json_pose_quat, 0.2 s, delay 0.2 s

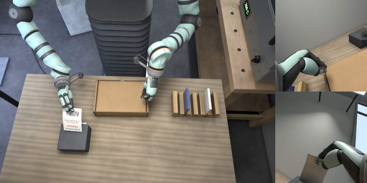R 571 -162 163, 81 42 -40, 45 -3 89, 0, tips 12 35 103, 16 43 105, 3 43 105. L 495 127 153, 6 -33 -94, -98 -19 0, 0, tips 12 -35 105, 18 -42 106, 3 -42 105. Camera 822 108 977, -39 -1 -92, -4 100 1
{"right": {"position": [0.571, -0.162, 0.163], "rotation": [0.228, 0.516, 0.659, 0.498], "gripper": 0.000, "thumb": [0.012, 0.035, 0.103], "index": [0.016, 0.043, 0.105], "middle": [0.003, 0.043, 0.105]}, "left": {"position": [0.495, 0.127, 0.153], "rotation": [0.109, 0.759, -0.628, 0.133], "gripper": 0.000, "thumb": [0.012, -0.035, 0.105], "index": [0.018, -0.042, 0.106], "middle": [0.003, -0.042, 0.105]}}

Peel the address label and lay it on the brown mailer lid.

{"right": {"position": [0.533, -0.085, 0.183], "rotation": [0.221, 0.545, 0.599, 0.543], "thumb": [0.013, 0.042, 0.100], "index": [0.017, 0.036, 0.102], "middle": [0.003, 0.041, 0.104]}, "left": {"position": [0.496, 0.128, 0.153], "thumb": [0.013, -0.039, 0.103], "index": [0.018, -0.039, 0.104]}}
